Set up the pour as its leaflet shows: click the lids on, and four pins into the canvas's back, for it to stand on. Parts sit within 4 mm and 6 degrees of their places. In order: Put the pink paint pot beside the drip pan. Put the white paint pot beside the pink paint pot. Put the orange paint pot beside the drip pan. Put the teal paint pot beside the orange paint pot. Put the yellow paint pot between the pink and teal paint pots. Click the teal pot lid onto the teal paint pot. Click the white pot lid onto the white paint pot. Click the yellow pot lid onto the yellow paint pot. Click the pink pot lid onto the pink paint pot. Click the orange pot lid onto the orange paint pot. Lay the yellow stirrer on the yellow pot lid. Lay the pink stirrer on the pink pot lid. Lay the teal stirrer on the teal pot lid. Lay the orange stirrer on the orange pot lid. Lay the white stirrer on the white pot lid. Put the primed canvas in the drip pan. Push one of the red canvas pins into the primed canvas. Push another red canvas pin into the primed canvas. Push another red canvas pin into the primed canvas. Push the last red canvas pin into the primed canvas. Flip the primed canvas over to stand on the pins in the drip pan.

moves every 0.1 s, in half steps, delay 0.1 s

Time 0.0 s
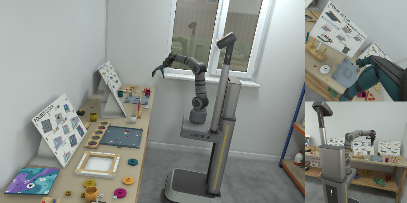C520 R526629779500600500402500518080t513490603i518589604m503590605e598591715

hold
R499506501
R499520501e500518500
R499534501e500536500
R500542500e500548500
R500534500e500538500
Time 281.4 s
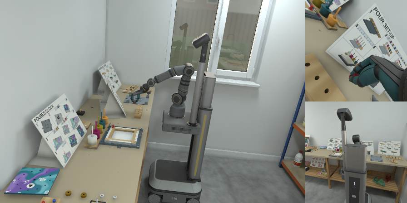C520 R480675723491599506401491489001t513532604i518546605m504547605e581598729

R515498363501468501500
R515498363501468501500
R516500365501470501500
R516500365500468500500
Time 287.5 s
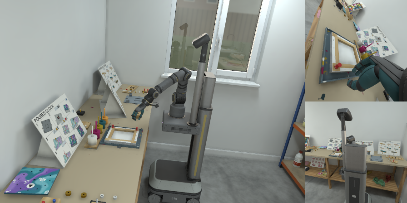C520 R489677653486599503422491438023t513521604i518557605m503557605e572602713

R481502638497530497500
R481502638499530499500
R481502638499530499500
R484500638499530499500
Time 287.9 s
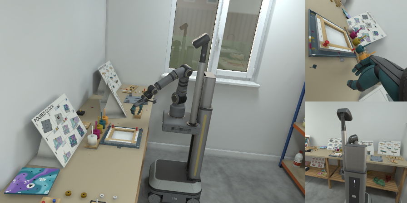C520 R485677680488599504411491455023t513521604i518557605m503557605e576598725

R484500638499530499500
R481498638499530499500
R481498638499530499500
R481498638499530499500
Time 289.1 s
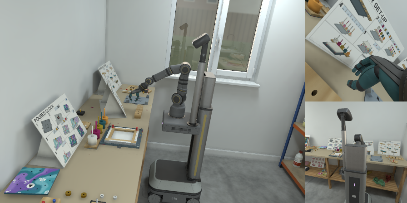C520 R476677749493600505401493507023t513521604i518557605m503557605e574596735

R506500636499530499500
R512500637499530499500
R519500636499530499500
R522500636499530499500
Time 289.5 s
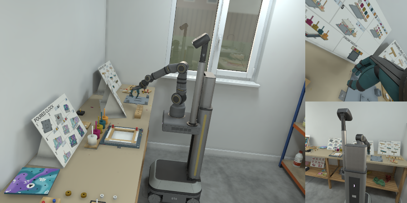C520 R478677776495600504404494527023t513521604i518557605m503557605e569596741

R523500635499530499500
R528500633499530499500
R528500633499530499500
R531500634499530499500
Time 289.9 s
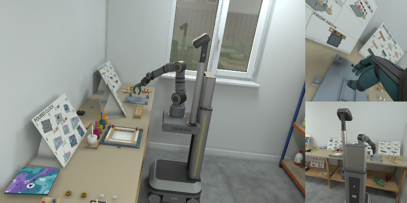C520 R481677797496600504410495542023t513521604i518557605m503557605e565597746

R529502632499530499500
R529500632499530499500
R528500633499530499500
R528500633499530499500
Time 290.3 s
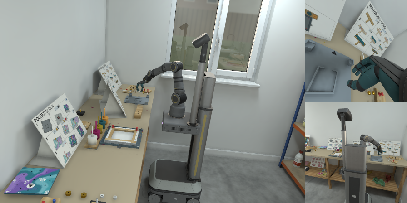C520 R487677823498600502420497560023t513521604i518557605m503557605e557600756

R529500632500530500500
R529500632500530500500
R529500632500530500500
R528500633499530499500
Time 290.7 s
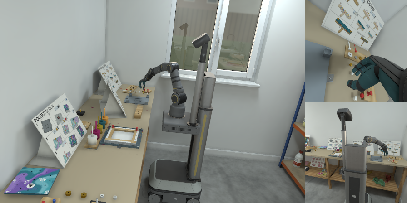C520 R492677844499600501431498572023t513521604i518557605m503557605e552604765

R528500631499530499500
R526506622499528499500
R522512606500524500500
R513522572500516500500
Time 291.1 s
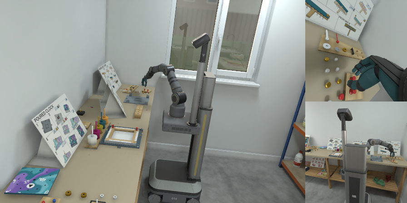C520 R497678870501600500447501585023t513521604i518557605m503557605e545617781

R506526537
R499520511
R499510501
hold
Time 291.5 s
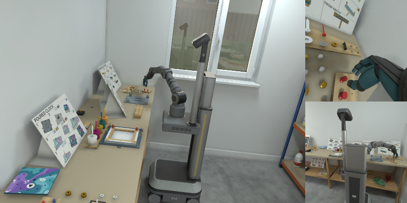C520 R499682877500600499451501587023t513521604i518557605m503557605e543621784

R499500499
hold
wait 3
R500500497
hold
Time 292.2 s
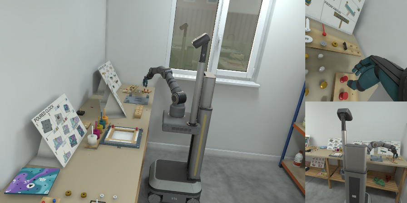C520 R499682877500600500451500587023t513521604i518557605m503557605e543621784

hold
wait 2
R498522494501502501500
R495544488
R492550488
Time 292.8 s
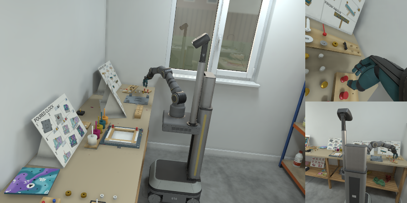C520 R499684876500600500451500587023t513521604i518557605m503557605e543621784

R493538493
R497520497
R499510499
R500502500500502500500
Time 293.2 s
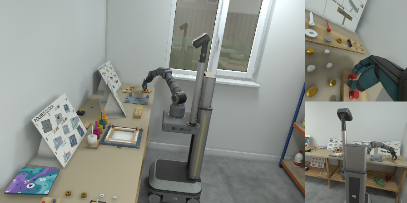C520 R498690875500600500452500588023t513521604i518557605m503557605e543622784

hold
hold
hold
Rt500504500i500496500m500495500
hold
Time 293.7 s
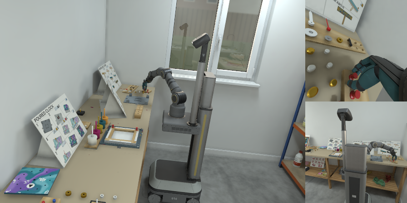C520 R498691875500600500452500588023t513521604i518557605m503557605e542622784

Rt500504500i500496500m500495500
Rt500504500i500495500m500495500
Rm500495500
Rt500504500i500495500m500495500
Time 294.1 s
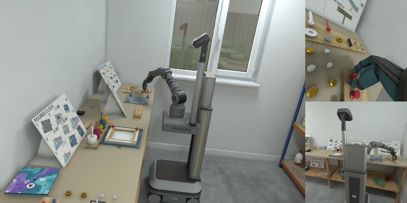C520 R498691875500600500452500588012t513526604i518552605m503551605e542622784

Rt500504500i500495500m500495500
Rt500504500i500495500m500495500
Rt500504500i500495500m500495500
R499500499t500502499i499498499m500499499
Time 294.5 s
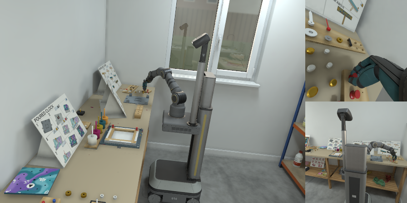C520 R498691875500600500452500588005t513529605i518547606m503546606e542622784

Rt500506498i499496498m500498498
Rt501510496i499494497m501497497
Rt501510496
Rt501508497i500495498
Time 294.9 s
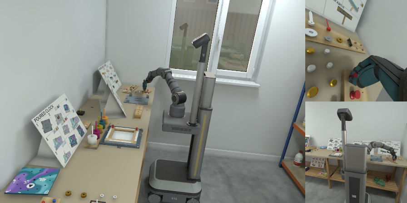C520 R498691875500600500452500588003t513530604i518546605m503546606e542622784

Rt501505498i499496498m500496498
Rt501505499
hold
Ri500496499
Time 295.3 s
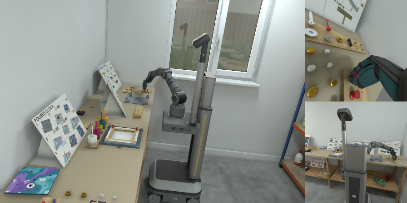C520 R498691875500600500452500588003t513531604i518546605m503546605e542622784

R500482500
R500450500
R497422484500496500500
R491414457500490500500
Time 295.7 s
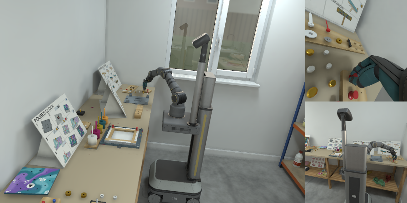C520 R498686875500600500452500588002t513531604i518546605m503545605e543620782

R485430423500482500500
R479460393501476501500
R476484374501474501500t500508497i499495498
R474498365503472500500t500509497i499494498
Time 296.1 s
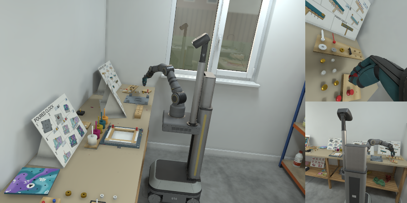C520 R496675864499600501445499583002t513530604i518546605m503545605e546611774

R472500364501470499500t500510497i499493498m500497499
R472502364500470500500t501509497
R472500364500470500500i500493497
R474500363501470501500
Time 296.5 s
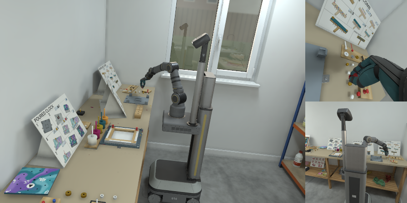C520 R491675837498600503430497571001t513531604i518546606m503545605e555601758

R474500363501470501500
R474502365501470501500
R474502365500470500500
R474500365500470500500
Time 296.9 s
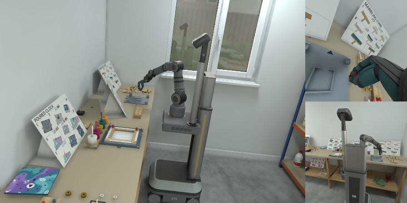C520 R487675816496600504419495559001t513531604i518545605m503545605e562598750

R472500364500470500500
R472500364500470500500
R474500365501470501500
R474500365501472501500
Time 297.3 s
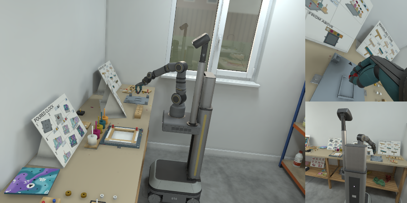C520 R483675792496600504410494543001t513531604i518545605m503545605e569596742

R474500365501472501500
R472500367500470500500
R475498367500470500500
R478500367500470500500e508502479
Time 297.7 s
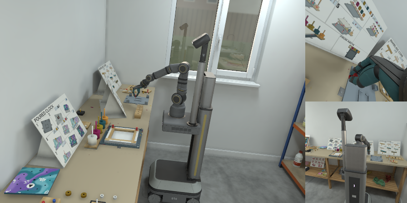C520 R478675765494600505403493524001t513531604i518545605m503545605e574596737

R481500364501470501500
R484500364501470501500
R487500365500470503500
R491500363500470503500
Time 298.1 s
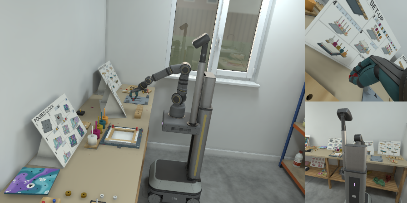C520 R475675741493600505400492506001t513531604i518545605m503545605e575597734

R495500365501470501500
R499500364501470501500
R505500364500470500500
R508500364500470500500
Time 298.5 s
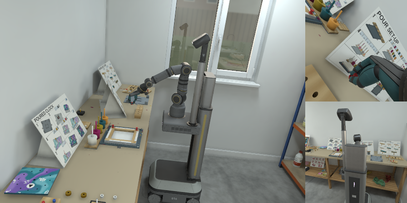C520 R475675719491599505401491490001t513531604i518545605m503545605e574597732

R511500365500470500500
R511502365501472501500e465500499
R510500379501474501500e460500503
R508498404500480503500e471502494
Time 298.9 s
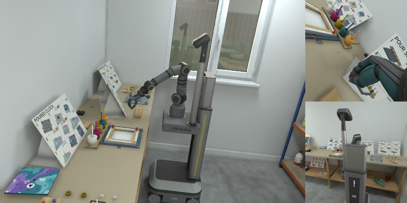C520 R477675695490599504404491472001t513531604i518545605m503545605e570597731

R507496427499484501500e487504479
R508498437499486501500
R507500435500484500500t501506498i499496498m501498499
R509500414500480500500
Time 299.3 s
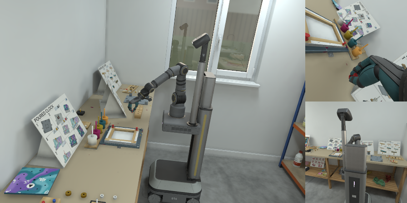C520 R478675678488599504408491461001t513531604i518545605m503545605e567598726

R511500392500476500500
R513500370501472501500i499496499
R515500366501470501500
R516500365501470501500t501508498i499494498e489534427
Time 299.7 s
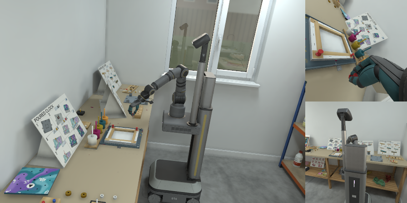C520 R480675659487599503415491448002t513531604i518546605m504545605e566602715

R515500366501470501500t501509497i499493497m500497499e493542423
R513498365501470501500e495550419
R513498365500470503500e493558420
R513498365499470501500e489566421
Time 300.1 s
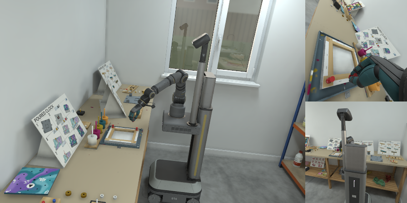C520 R483675635487599503426492434001t513531604i517546605m504545605e564610701

R515498366500470503500e485578423
R513496365500470503500e476590425
R513500368500470503500e464602430
R512520385500474503500e458606441
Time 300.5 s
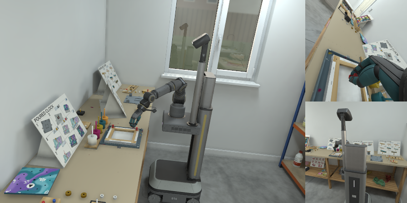C520 R486675611485599501439492421001t513531604i517546605m504545605e560626687

R511544410501478501500e457600458
R509552447e473570476
R503542476e489538488
R500524494
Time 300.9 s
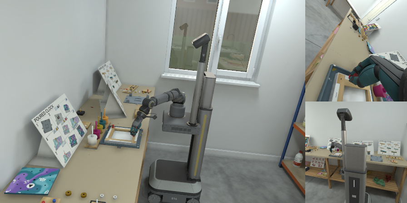C520 R488682596485599500448493415001t513531604i517546605m504545605e555638682

hold
hold
hold
hold
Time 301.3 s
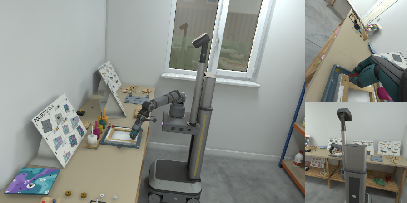C520 R488685595485599500449492415001t513531604i517546605m504545605e555640681

hold
R500498503
R500498506
hold
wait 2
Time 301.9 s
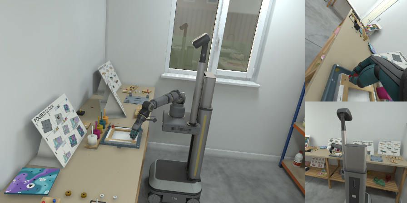C520 R488685596485599500449492415001t513531604i517546605m504545605e555639681

R498506504
R498512507
R498514507
hold
R500502503
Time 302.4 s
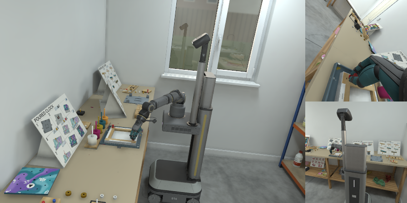C520 R488687596485599500449492415001t513531604i517546605m504545605e556639681

hold
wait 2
R501504501t500509497i500494498
R501508501
R501516501
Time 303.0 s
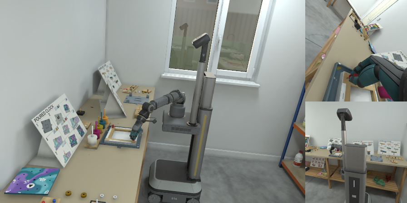C520 R488688596485599500449492415001t513531604i518546605m504545605e556639681

R501518501
R501526501
R501530501
R501532501
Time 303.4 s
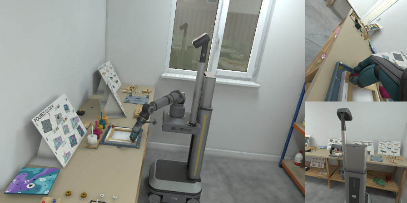C520 R488690596484599499449491415001t512532604i518546605m503545605e557640681

R501532501
hold
hold
hold
R500512503t501505499i500497499m500498500
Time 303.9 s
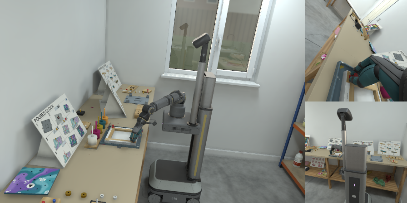C520 R488691596484599499449490415001t512531604i518546605m503545604e557640680

R500502503t501500500i500499500m500499500
R499500501t500499500i500501500m500501500
R499498501t500498500i500502500m500502500
R499488501t500498500i500503500m500503500
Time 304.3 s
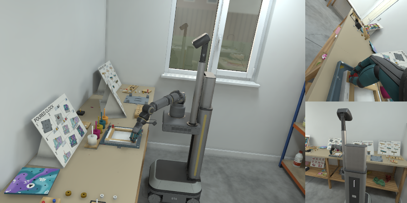C520 R488690596485599500449492415003t513530604i518546605m503545604e556640680

R498470504t500497500i500504500m500504500
R496438517497502500500t500492500i500509500m500510500
R495414537497506500500t500492500m500510500
R491428575497516500500t500493500i500506500
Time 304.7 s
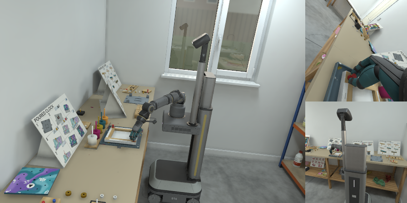C520 R488684597485599499448491415015t512525604i518553605m503552604e558636682

R488462607499524499500t500498500m500503501
R485492631499528499500
R486500638500530497500
R485500639500530497500
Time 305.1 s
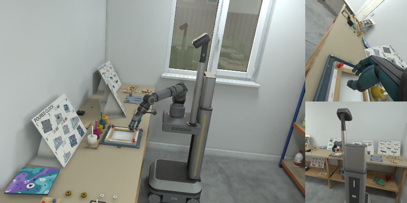C520 R486677612485599499439490422024t512521604i518557605m503558605e565625687

R485500639500530497500
R482500639499530499500
R482500639499530499500
R484500638499530499500
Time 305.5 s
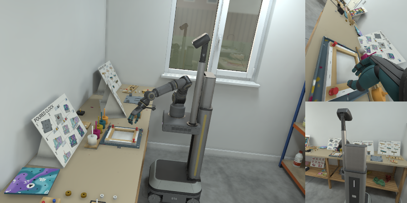C520 R483677636486599500426490434023t512521604i518557605m503558605e572614696

R484500638500530497500
R484500638500532497500
R482500639500532500500
R484500638500532500500
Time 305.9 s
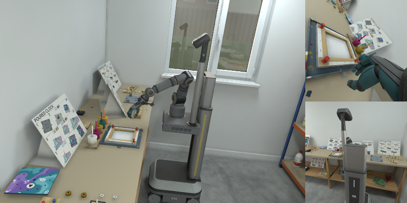C520 R480677663488599502413490451023t512521604i518557605m503558605e576606706

R482500639499530499500
R484500638499530499500
R482498639499530499500
R485498637499530499500
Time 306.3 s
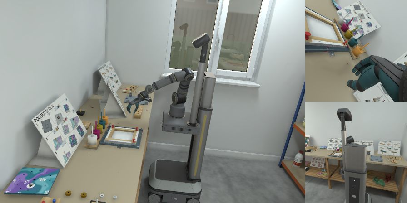C520 R477678688489599502406490468023t512521604i518557605m503558605e577602713

R486498638499530499500
R489500638499530499500
R492500638500530497500e494496514
R496500637500530497500e492496509
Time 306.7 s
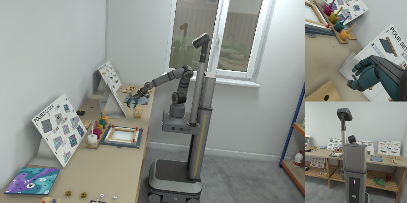C520 R475677709490599503402491483023t512521604i518557605m503558605e576600718

R502498638499532499500e492496509
R508498638499532499500e492494515
R512500637499530499500e491494516
R518500637499530499500
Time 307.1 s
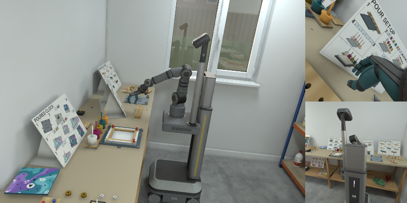C520 R475677736492600503400492504023t512521604i518557605m503558605e574599722

R522500636500530500500
R528500633499530499500
R532500632499530499500
R533500634499530499500
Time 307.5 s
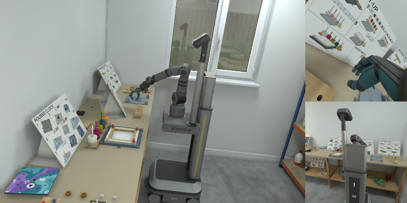C520 R479677760493600503403493522023t512521604i518557605m503558605e572598726

R533500634499530499500
R532500632499530499500
R534500631499530499500
R534500631500530497500
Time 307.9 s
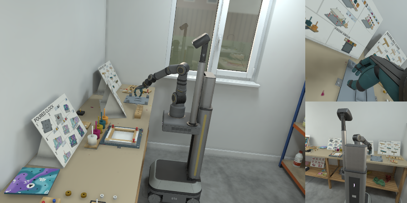C520 R485677780494600503408494538023t512521604i518557605m503558605e569597732

R535500632500530497500
R533500634499530499500
R533500634499530499500
R532500632499530499500
